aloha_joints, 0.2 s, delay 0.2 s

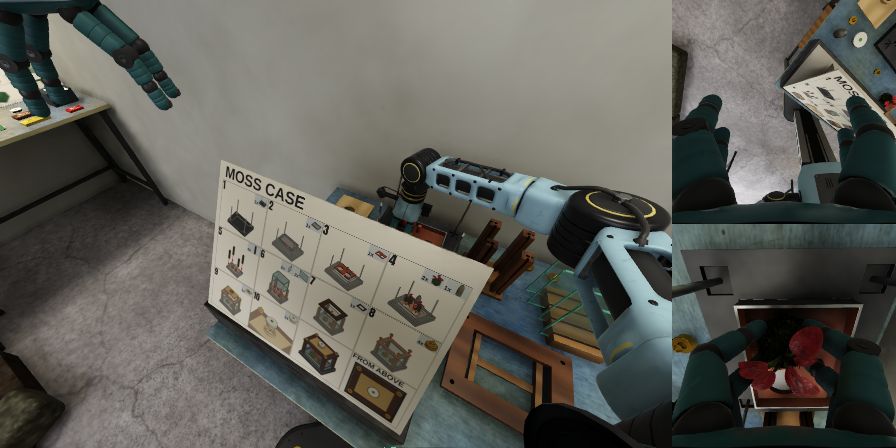R joints 80 41 -94 71 86 -77 70, 564 -267 57, 0 0 -100, 78 -62 0, 30, tips 18 -23 130, 19 24 131, -19 23 131, -19 -22 130. L joints 140 30 -112 65 -53 112 -56, 486 214 482, 0 0 -100, 0 -100 0, 112, tips 19 66 131, 19 -66 131, -19 -66 131, -19 66 131. Torso joints 700. Base. Head -8 48. Camera 133 -12 599, 66 -10 -74, -15 -99 0
[2.438, 0.517, -1.958, 1.128, -0.930, 1.958, -0.980, 1.00, 0.019, 0.066, 0.131, 0.019, -0.066, 0.131, -0.019, -0.066, 0.131, -0.019, 0.066, 0.131, 1.393, 0.716, -1.640, 1.245, 1.495, -1.349, 1.216, 0.27, 0.018, -0.023, 0.130, 0.019, 0.024, 0.131, -0.019, 0.023, 0.131, -0.019, -0.022, 0.130, 0.700, 0.000, 0.000, 0.000, -0.148, 0.830]

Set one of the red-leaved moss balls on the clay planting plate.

[2.438, 0.517, -1.958, 1.128, -0.930, 1.958, -0.980, 1.00, 0.019, 0.066, 0.131, 0.019, -0.066, 0.131, -0.019, -0.066, 0.131, -0.019, 0.066, 0.131, 1.395, 0.721, -1.640, 1.254, 1.493, -1.350, 1.220, 0.28, 0.018, -0.024, 0.130, 0.019, 0.025, 0.131, -0.019, 0.024, 0.131, -0.019, -0.023, 0.131, 0.700, 0.000, 0.000, 0.000, -0.148, 0.830]
